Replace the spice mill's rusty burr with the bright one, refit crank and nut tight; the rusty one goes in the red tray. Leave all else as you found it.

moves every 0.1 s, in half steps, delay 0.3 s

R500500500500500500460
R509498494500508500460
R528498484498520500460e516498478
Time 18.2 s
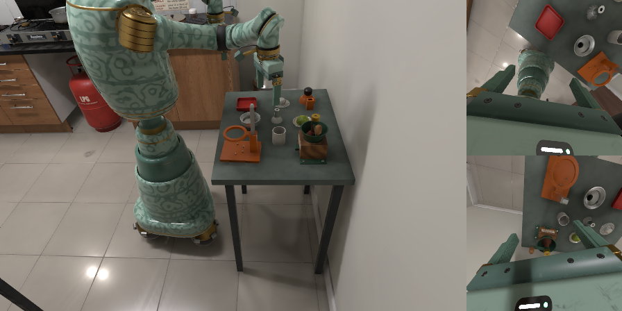C543 R517629456499600500466499594110e482601513 L475627542500600500533500406110e455573612

R555504477498540498466e525502462
R582516474500560498500e531512441
R599526483502572498500e529520431
R604534498501576496500e521524433
R598542520499576496500e513526442
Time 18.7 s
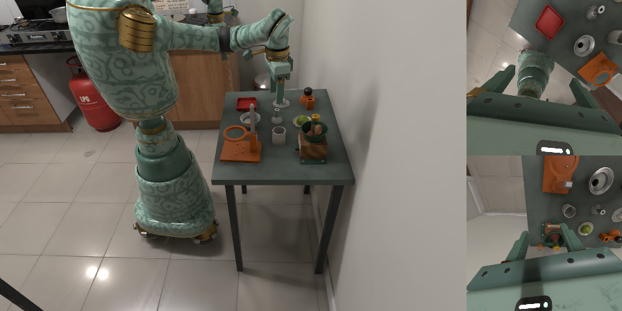C543 R528630452499600500494500600046e487602505 L475627542500600500533500406110e455573612

R591546537499574496500e509520451 L498498500
R576548546501566496500e508512466
R561548549501554496500e503508475
R542542539501536496500
R523534524501520496500
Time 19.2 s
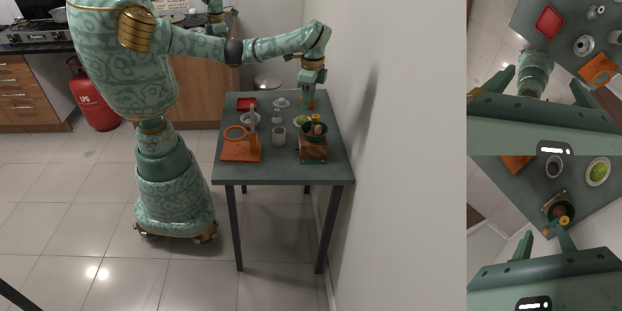C543 R552642458498600500558501582046e491606490 L475627542500600500533500406110e455573612

R509522513501510496500
hold
hold
hold
hold
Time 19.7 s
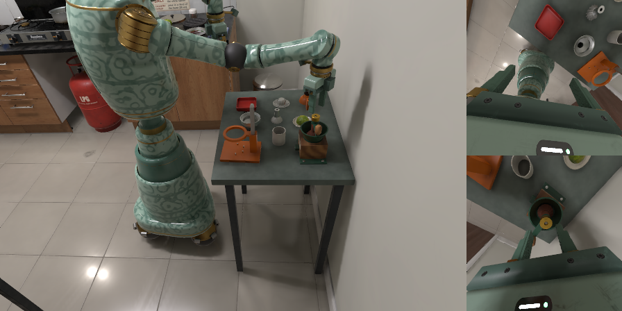C543 R558650463500600500572500569046e491607487 L475627542500600500533500406110e455573612

R503514504
R503530507
R503538506
R500538502
R500532500
R500520500
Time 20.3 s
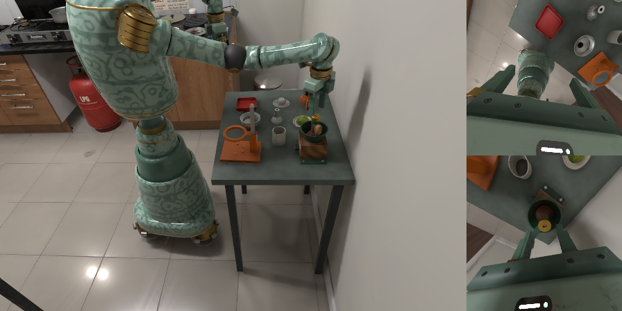C543 R559656464500600500572500569046e491609487 L475627542500600500533500406110e455573612

R500508500
hold
hold
hold
hold
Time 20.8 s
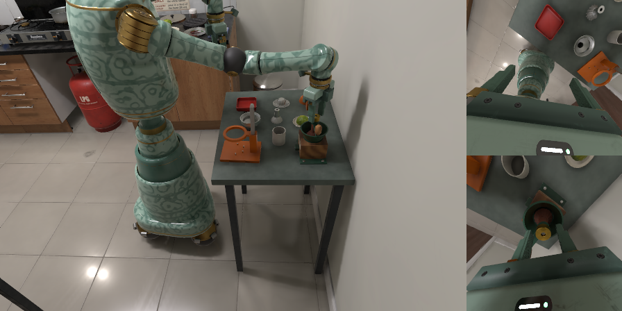C543 R559661465500600500572500569046e490610486 L475627542500600500533500406110e455573612

hold
R498498498
hold
R498498500
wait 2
R500498500500498500460
R500498500500498500460
R498498498500500500460
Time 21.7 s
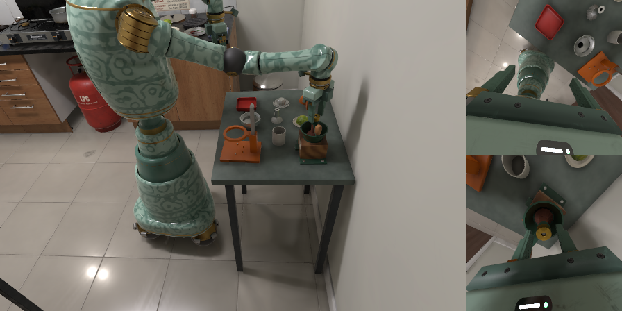C543 R559661464500600500572500569046e490611486 L475627542500600500533500406110e455573612

hold
R500498502500498500500
R500498502500484500500
R500498502500466500500
R500498502500434500500
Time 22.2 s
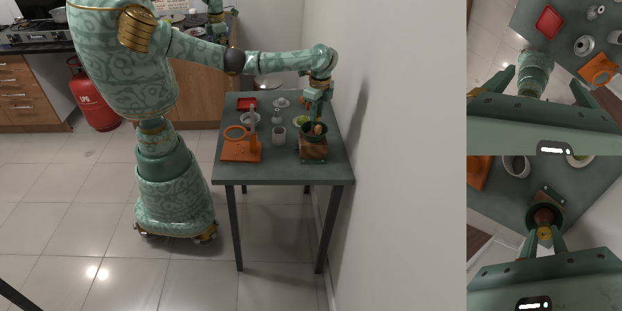C543 R559660464500600500572501570027e490611486 L475627542500600500533500406110e455573612

R500498502498404500500
R500498502498390500500
R500498502498386500500
R500498502496386501500e498508492
R500498502496388501500
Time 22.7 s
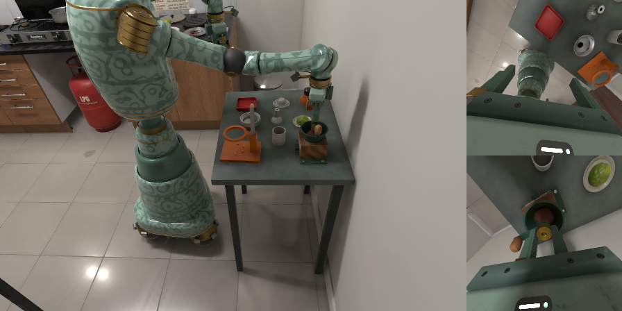C543 R559660464500600501513499599027e490611485 L475627542500600500533500406110e455573612

R500498502496388499500
R500498502498386498500
R500498502498386498500
R500500502496386499500
R500500502496388499500
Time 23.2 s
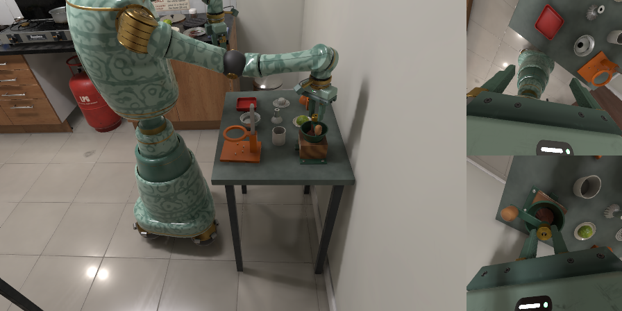C543 R559660464499600501420499561027e490612484 L475627542500600500533500406110e455573612

R500500502498388498500e496510489
R500500502498386498500
R500500502498386500500
R500500502498388500500
R500500502498388500500
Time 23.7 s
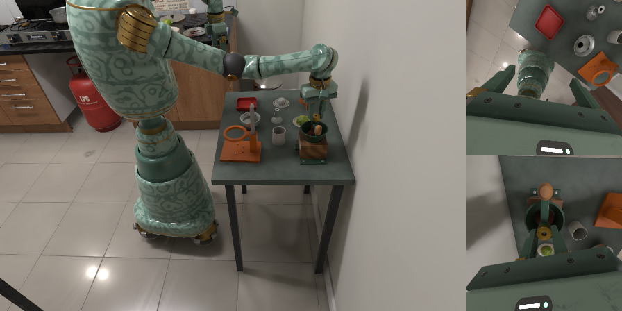C543 R558660464500600500408500461027e489614482 L475627542500600500533500406110e455573612

R500500502498386500500
R503500504498386500500e497508484
R503500504496388499500
R503500504498388498500
R503498504498386498500
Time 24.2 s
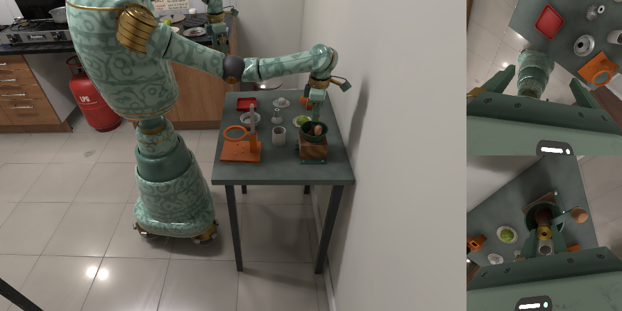C543 R558660464499600501487500401027e489615478 L475627542500600500533500406110e455573612

R503498504498386498500
R503500504496386499500
R503500504496386499500e498506478
R503500506498386498500
R503500506498394498500
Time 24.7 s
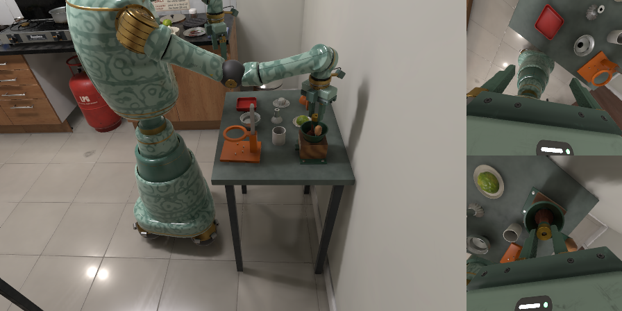C543 R558660464499600500579501439027e488617474 L475627542500600500533500406110e455573612

R501500506500434498500
R501500506500476498500
hold
hold
R501500504502514500511
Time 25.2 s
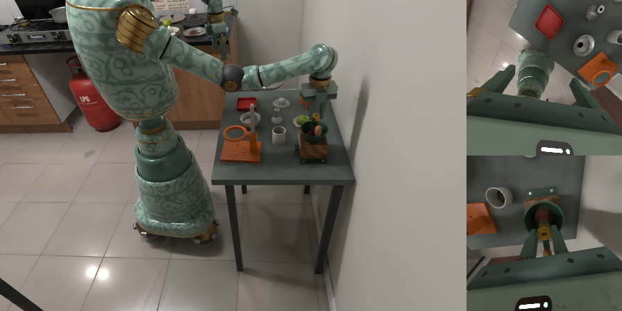C543 R558660464499600500600501505027e488618470 L475627542500600500533500406110e455573612

R500500502502536498500
R500498498502568498500
R497498496502596500500
R497498496502608500500
R500500498502612500500
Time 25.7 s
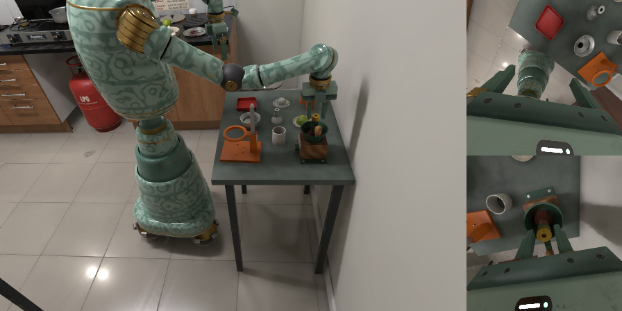C543 R559660464500600500595500469038e488618472 L475627542500600500533500406110e455573612

R500500500502612500500
R498498500502612500500
R498498500502612500500e500498512
R500500500502610500500
R500500500500610500500
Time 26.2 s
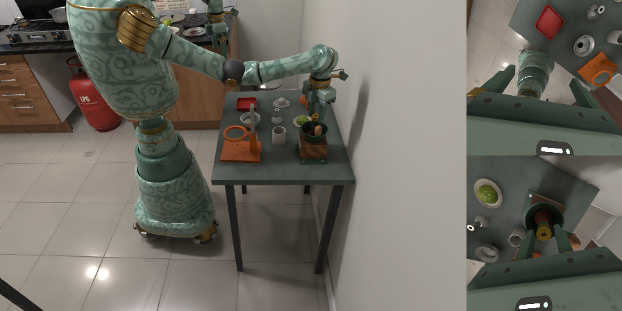C543 R558660464500600501531501405038e489616477 L475627542500600500533500406110e455573612

R498498500500612500500
R498498498502612500500
R498500498502612500500
R500500498502612500500
R500498500502612498500
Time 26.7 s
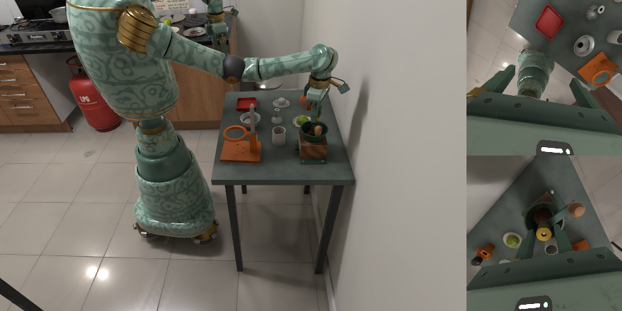C543 R558660464500600500434500425038e489614481 L475627542500600500533500406110e455573612

R498498502502612500500e499498504
R498498500502612500500
R500500498502612500500
R500500500502612500500
R498498500502610500500
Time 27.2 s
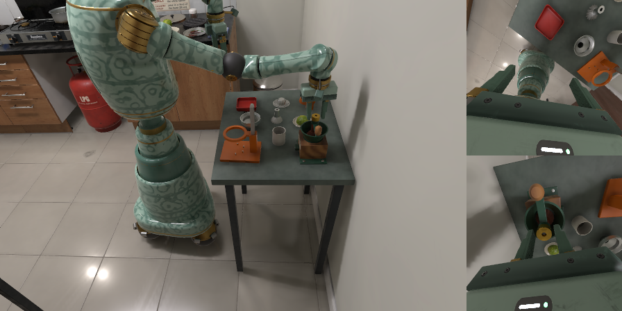C543 R558660464500600500402500520038e489613483 L475627542500600500533500406110e455573612

R498498500502610500500
R500498500502612500500
R500500500502604500500
R498500500502566500500
hold
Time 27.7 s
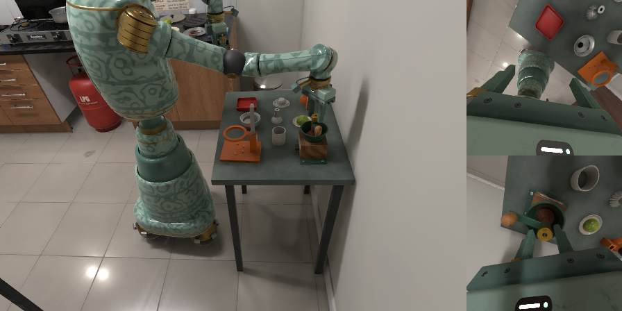C543 R559660464500600500477500597038e490611485 L475627542500600500533500406110e455573612

R500498498
hold
R500498500500498500462
R498498500500484500500
R499498496498466500500
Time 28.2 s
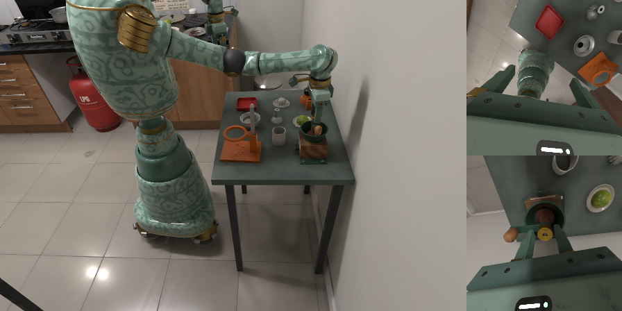C543 R558661464500600500496500600038e490611485 L475627542500600500533500406110e455573612

R499498496498434500500e498506490
R499498496496404499500
R500498498496390499500
R500498498496386499500
R500498498496388499500
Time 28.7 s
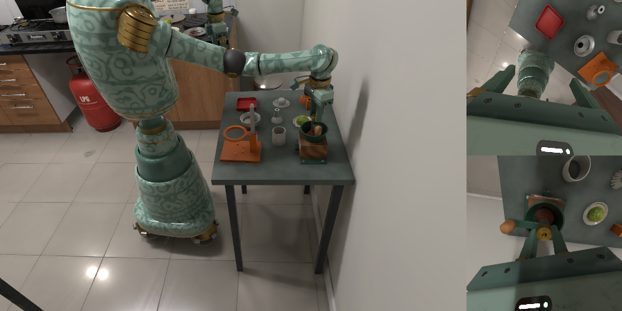C543 R558661464500600501452499588027e490612484 L475627542500600500533500406110e455573612

R500498498496388499500
R500498498496388499500e496512491
R500498498496388499500
R500498498496388499500
R500498498496388499500
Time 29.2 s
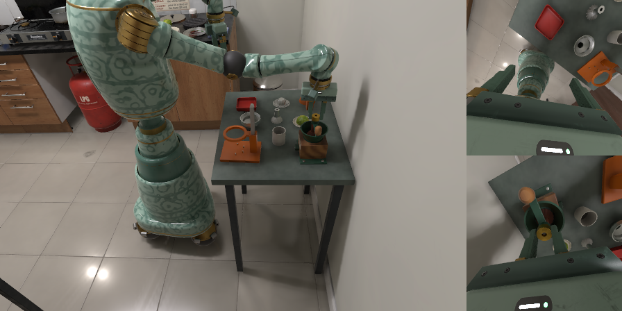C543 R558660464499600501400499502027e490613482 L475627542500600500533500406110e455573612

R500498498498388498500
R500498498498388498500
R498498498498388498500e495510487
R498498498498388498500
R500498498496388499500
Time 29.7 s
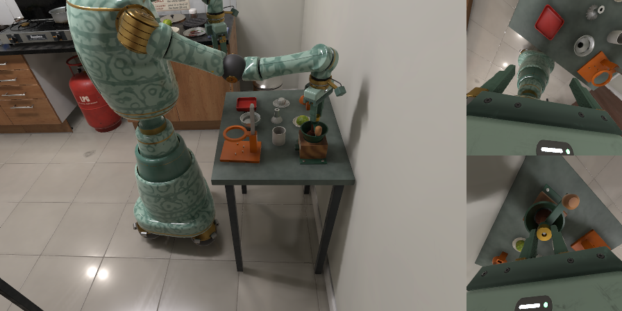C543 R559660464500600501458500409027e489614481 L475627542500600500533500406110e455573612

R500498498496388499500
R500498498496388501500
R500500498496388501500e498508480
R500500498496388499500
R500500498496388499500
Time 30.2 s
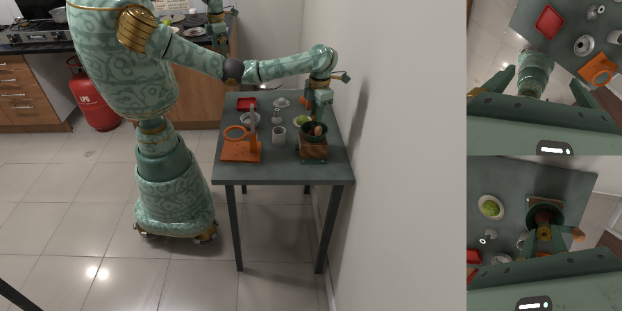C543 R558660464500600501548501412027e489616477 L475627542500600500533500406110e455573612

R500500500496388499500
R500500500496396499500
R500500500498434498500
hold
hold
